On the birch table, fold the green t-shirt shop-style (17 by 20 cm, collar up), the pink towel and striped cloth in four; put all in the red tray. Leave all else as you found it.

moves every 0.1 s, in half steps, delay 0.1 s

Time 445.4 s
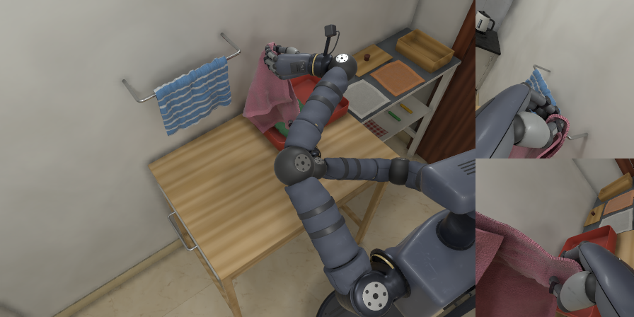C555 R524758473429517568569500572000t517551617i521563624m504563622r487566622l472568610e614777431 L510680477457523587590500544000t519452621i521441626m504448623r487450622l473448609e519686377

R503500497t502515493i499482494m500495500r500495500l500496500
R503500497r500496500l500496500
Rt502517491i500479493m501495499r500497500l500497500
R502500499t503520488i500477491m501494498r500497500l500497500
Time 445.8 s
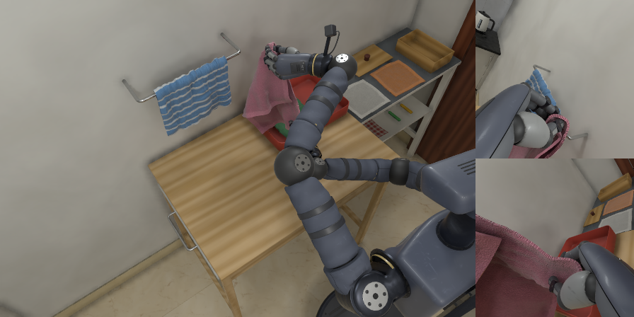C555 R525759473429517568569500572000t518551618i522563625m504560623r487560622l472563610e615778431 L510680477457523587590500544000t519452621i521441626m504448623r487450622l473448609e519686377

R502500499t503521487i499476491m501493498l500497500
R501500498t502522486i498475490r500498500
Rm500493498r500498500
Rt504523486l500499500
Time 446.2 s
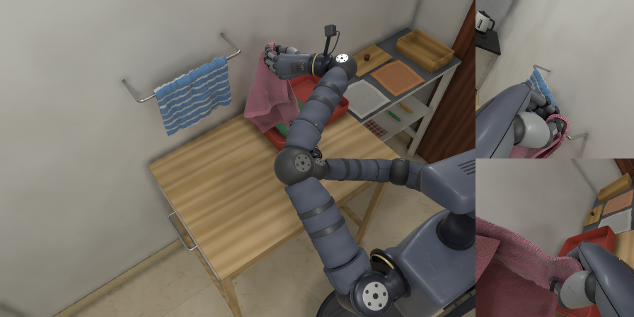C555 R525759472429517568569500572000t516551618i517563625m504559623r487558622l472560610e615778431 L510680477457523587590500544000t519452621i521441626m504448623r487450622l473448609e519686377

Ri502474490l500498500
Rt505524485r500499500
Ri500473489m500492497r500498500
Rt501524485l500498500
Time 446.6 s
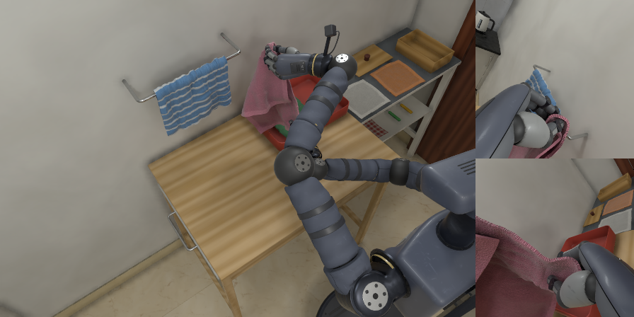C555 R525759472429517568569500572000t519552618i526562626m504557623r487557622l472558610e615778431 L510680477457523587590500544000t519452621i521441626m504448623r487450622l473448609e519686377

Rm500493497r500498500
Rt502524485
Ri495473488
hold
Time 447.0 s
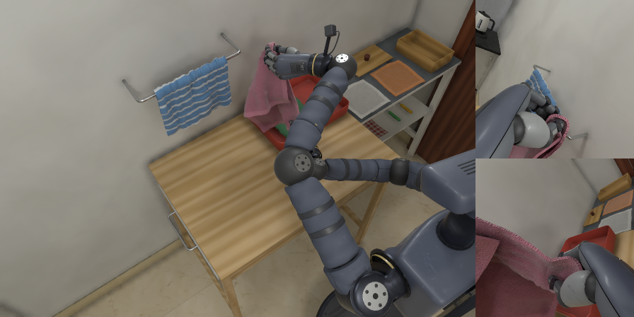C555 R525759472429517568569500572000t518553618i524563626m503556623r487555622l472557610e615778431 L510680477457523587590500544000t519452621i521441626m504448623r487450622l473448609e519686377

hold
hold
B498500500
B488500500
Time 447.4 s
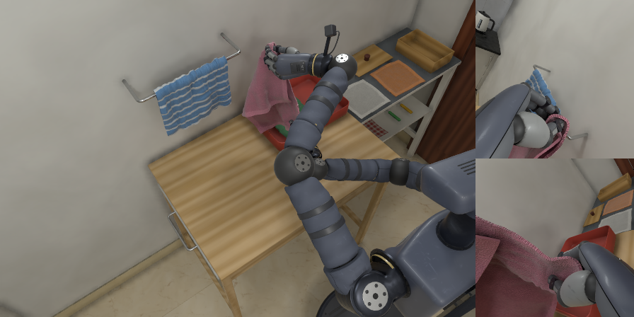C555 R525759472429517568569500572000t518553618i525562626m503557623r487555622l472557610e615778431 L510680477457523587590500544000t519452621i521441626m504448623r487450622l473448609e519686377

B472500500
B458500499
B451500499
B453500499
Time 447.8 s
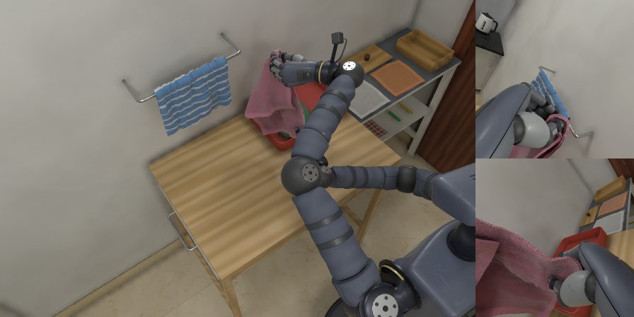C555 R535759457429517568569500572000t518553618i525562626m503557623r487555622l472557610e623778418 L520680461457523587590500544000t519452621i521441626m504448623r487450622l473448609e527685364

B463500499
B480500499
hold
hold
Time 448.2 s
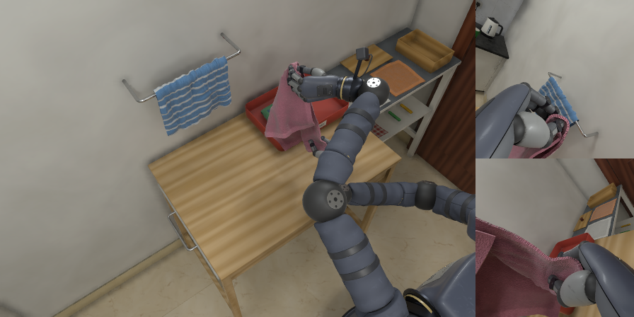C555 R539758450429517568570500572000t518553618i525562626m503557623r487555622l472557610e629778409 L524680454457523587590500544000t519452621i521441626m504448623r487450622l473448609e533686355

hold
hold
hold
hold
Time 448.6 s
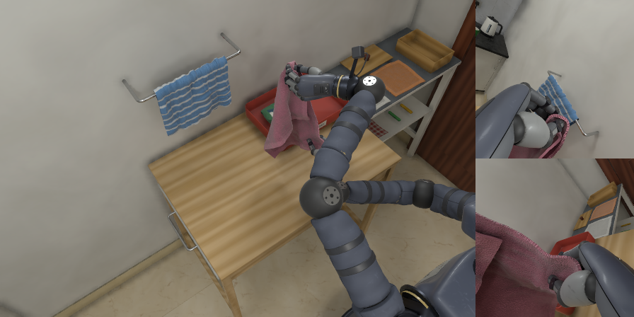C555 R539758450429517568569500572000t518553618i525562626m503557623r487555622l472557610e628778409 L524680454457523587590500544000t519452621i521441626m504448623r487450622l473448609e533686355

hold
R499502502
hold
hold
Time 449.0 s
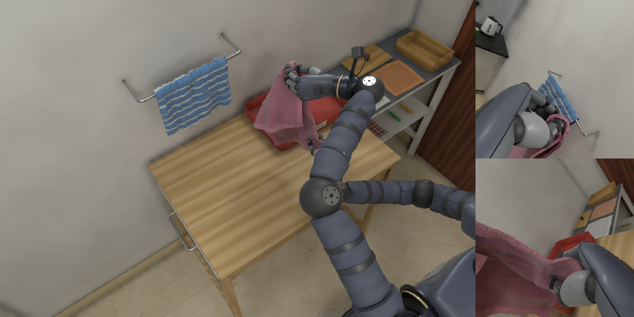C555 R539759451429517568569500572000t518553618i525562626m503557623r487555622l472557610e628778409 L523680455457523587590500544000t519452621i521441626m504448623r487450622l473448609e533686355

hold
hold
hold
hold
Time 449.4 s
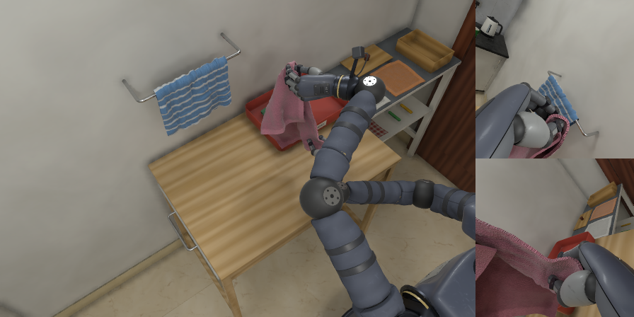C555 R539759451429517568569500572000t518553618i525562626m503557623r487555622l472557610e628778409 L523680455457523587590500544000t519452621i521441626m504448623r487450622l473448609e533686355

hold
hold
hold
hold
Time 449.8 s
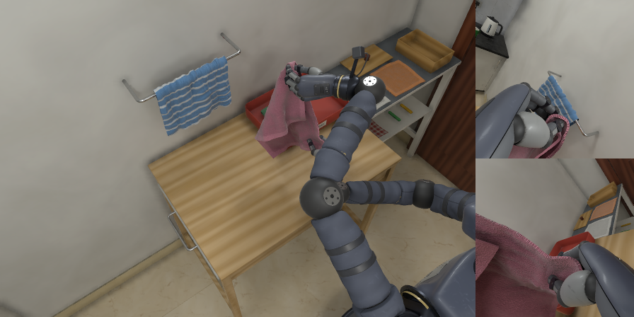C555 R539759451429517568569500572000t518553618i525562626m503557623r487555622l472557610e628778409 L524680455457523587590500544000t519452621i521441626m504448623r487450622l473448609e533686355

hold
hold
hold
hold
